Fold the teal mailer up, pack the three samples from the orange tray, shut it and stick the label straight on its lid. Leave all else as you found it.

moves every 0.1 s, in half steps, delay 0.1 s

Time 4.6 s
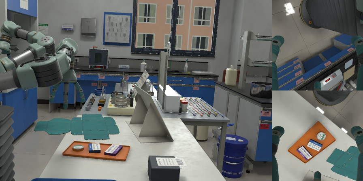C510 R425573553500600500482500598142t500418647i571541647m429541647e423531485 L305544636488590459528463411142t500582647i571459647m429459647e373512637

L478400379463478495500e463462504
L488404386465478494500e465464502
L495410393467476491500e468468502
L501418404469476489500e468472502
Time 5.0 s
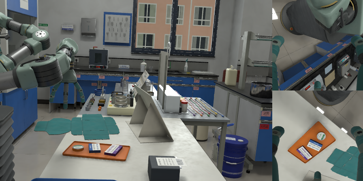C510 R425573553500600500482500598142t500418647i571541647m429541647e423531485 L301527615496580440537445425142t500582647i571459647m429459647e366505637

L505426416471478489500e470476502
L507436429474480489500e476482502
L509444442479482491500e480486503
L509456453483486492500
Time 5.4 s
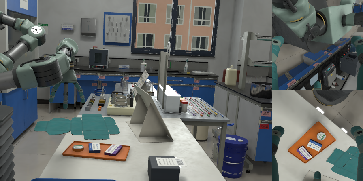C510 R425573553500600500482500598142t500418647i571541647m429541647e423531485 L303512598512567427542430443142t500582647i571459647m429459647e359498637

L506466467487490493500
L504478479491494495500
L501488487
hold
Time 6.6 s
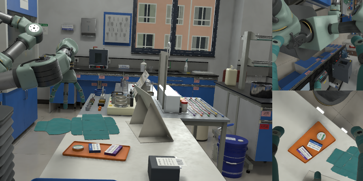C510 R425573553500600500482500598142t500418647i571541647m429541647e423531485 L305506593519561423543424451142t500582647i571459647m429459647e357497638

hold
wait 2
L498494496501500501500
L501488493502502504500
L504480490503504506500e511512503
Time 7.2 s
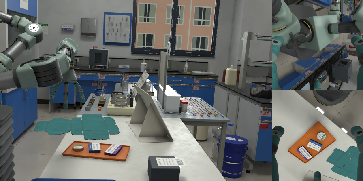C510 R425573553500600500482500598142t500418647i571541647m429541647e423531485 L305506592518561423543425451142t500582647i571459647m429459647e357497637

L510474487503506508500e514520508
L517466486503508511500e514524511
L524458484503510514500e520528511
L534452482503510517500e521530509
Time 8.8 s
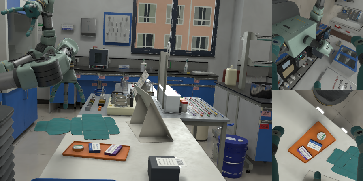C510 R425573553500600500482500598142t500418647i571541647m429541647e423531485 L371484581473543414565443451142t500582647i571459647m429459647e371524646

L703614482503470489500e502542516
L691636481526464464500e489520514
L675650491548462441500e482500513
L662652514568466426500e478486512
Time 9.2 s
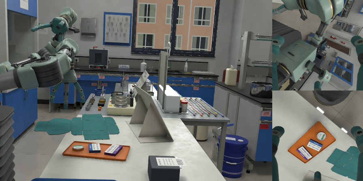C510 R425573553500600500482500598142t500418647i571541647m429541647e423531485 L403503579491549413567439458142t500582647i571459647m429459647e371530648

L648646542579476421500e473482513
L633632569586486422500e475480512
L616616592592496427500e471480513
L600598607596506434500e472482512
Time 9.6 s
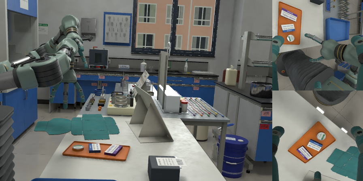C510 R425573553500600500482500598142t500418647i571541647m429541647e423531485 L433532590533580450542440432142t500582647i571459647m429459647e366526651

L586580613596514443500e476484510
L570562612597518451500e478486509
L556546606594522460500e479486508
L543532597588524468500e479488508
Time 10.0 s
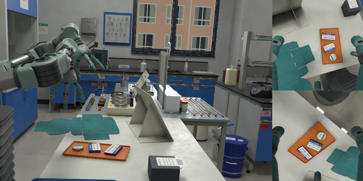C510 R425573553500600500482500598142t500418647i571541647m429541647e423531485 L447546612555583493521478405142t500582647i571459647m429459647e361524653

L533520587583526474500
L527514576575524480500
L520510566568524484500
L515506553559520490500e489498506
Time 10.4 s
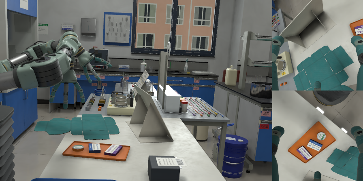C510 R425573553500600500482500598142t500418647i571541647m429541647e423531485 L453550627566572520506522403142t500582647i571459647m429459647e357523654

L509504542551518493500e489492503
L506500531541516495500e493494502
L502500521531512497500
L500498514521508498500
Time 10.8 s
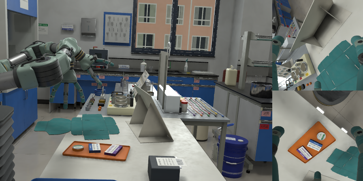C510 R425573553500600500482500598142t500418647i571541647m429541647e423531485 L455550634570564531498545411142t500582647i571459647m429459647e355522655

hold
L499498501506502500500
hold
hold
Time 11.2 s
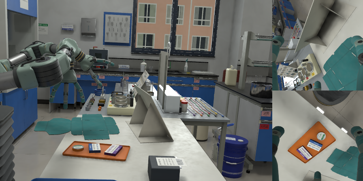C510 R425573553500600500482500598142t500418647i571541647m429541647e423531485 L455551636571561533496552414142t500582647i571459647m429459647e355522655

hold
hold
hold
L498494496
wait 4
B499502499
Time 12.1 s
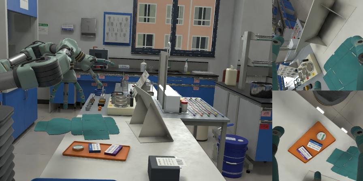C510 R425573553500600500482500598142t500418647i571541647m429541647e423531485 L455550636571561534496552415142t500582647i571459647m429459647e355522655

B498506496
B496511493
B494516490
B492522487
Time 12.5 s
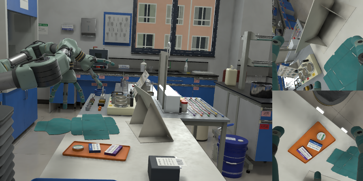C510 R425573553500600500483500599142t500418647i571541647m429541647e422531486 L455550636572561533495552415142t500582647i571459647m429459647e355522657

B490527484
B488531482
B487535479
B486539476
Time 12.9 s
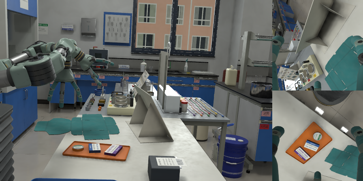C510 R420573559500600500488500599142t500418647i571541647m429541647e414531491 L454550640573561530491552415142t500582647i571459647m429459647e355522665

B485544474
B483548472
B482551469
B481554467
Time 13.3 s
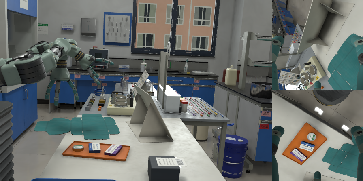C510 R412573569500600500496500600142t500418647i571541647m429541647e399531504 L453550646575561523484552416142t500582647i571459647m429459647e357522682

B480558465
B479561464
B478563462
B478564461
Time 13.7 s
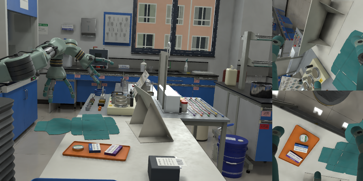C510 R405573580500600500505500600142t500418647i571541647m429541647e388531514 L453550653577561517476552418142t500582647i571459647m429459647e360522695

B477566460
B477568459
B476569459
B476570458
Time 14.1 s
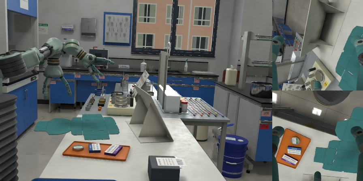C510 R397573595500600500517500599142t500418647i571541647m429541647e373531532 L453550663579561507467552421142t500582647i571459647m429459647e366522715

B476570458
B476570458
B476569459
B477568459
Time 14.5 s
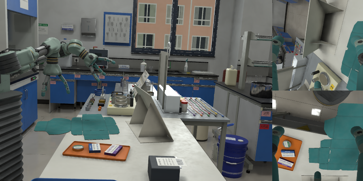C510 R391573612500600500529500596142t500418647i571541647m429541647e359531552 L455550672579561498458552426142t500582647i571459647m429459647e374522735

B477567460
B478565461
B478563462
B479561463
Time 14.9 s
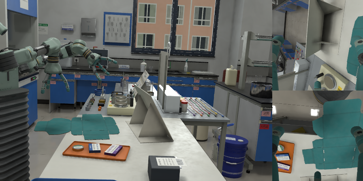C510 R387573629500600500540500592142t500418647i571541647m429541647e348531573 L458550681578561489449552431142t500582647i571459647m429459647e385522752

B480559465
B481555467
B482552469
B483548471
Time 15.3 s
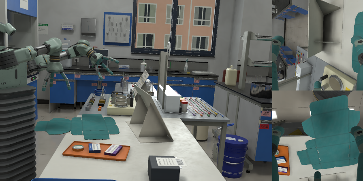C510 R386573646500600500550500587142t500418647i571541647m429541647e340531596 L461550690576561480442552437142t500582647i571459647m429459647e399522770

B484545473
B485540475
B487536478
B488532481
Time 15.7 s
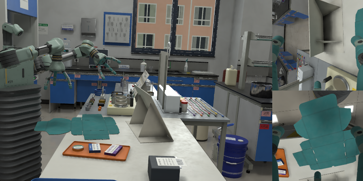C510 R385573655500600500556500583142t500418647i571541647m429541647e337531607 L464550694575561475437552442142t500582647i571459647m429459647e406522777

B490527484
B492522486
B494517490
B495513493
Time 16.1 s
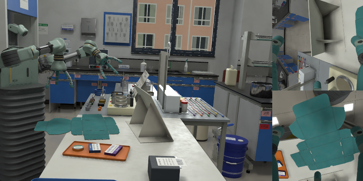C510 R386573663500600500560500580142t500418647i571541647m429541647e334531618 L466550698573561471434552445142t500582647i571459647m429459647e413522784

B497507496
B501504498
B509508499
B521518500
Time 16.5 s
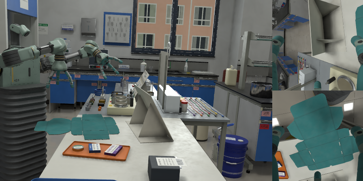C510 R386573665500600500561500579142t500418647i571541647m429541647e334531620 L467550699573561470434552446142t500582647i571459647m429459647e414522785

B531527500
B537531501
B535530500
B528523500
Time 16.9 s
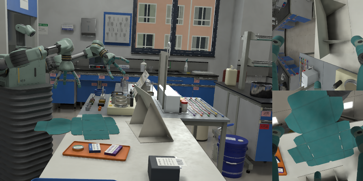C510 R400573665500600500561500579142t500418647i571541647m429541647e349531621 L481550699573561470434552446142t500582647i571459647m429459647e429522786

B515513500
hold
hold
hold
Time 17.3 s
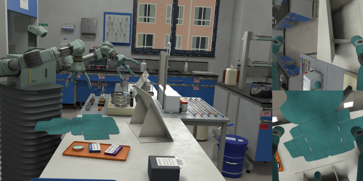C510 R412573666499600500561501579142t500418647i571541647m429541647e359531621 L493551700573562470434551446142t500582647i571459647m429459647e438521787

hold
hold
hold
hold
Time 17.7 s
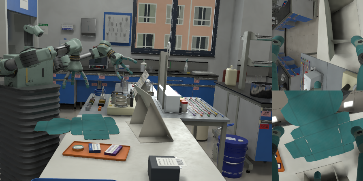C510 R410573666500600500561500579142t500418647i571541647m429541647e359531622 L491550700573561470434552446142t500582647i571459647m429459647e438522787

hold
hold
hold
hold
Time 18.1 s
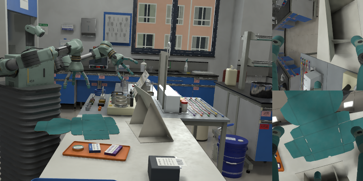C510 R410573666500600500561500579142t500418647i571541647m429541647e359531621 L491550700573561470434552446142t500582647i571459647m429459647e438522787

hold
R500510492500492500500t500501500i499499500m501499500 L484514496500504506500t500499501i498501501m502501501
R498522482501482501500t500507502i492495503m508495503 L466528492500506511500t500493502i491505503m509505503
R499532475501476501500t500503500i497499500m503499500 L453540488500510514500t500497500i497502500m503502500
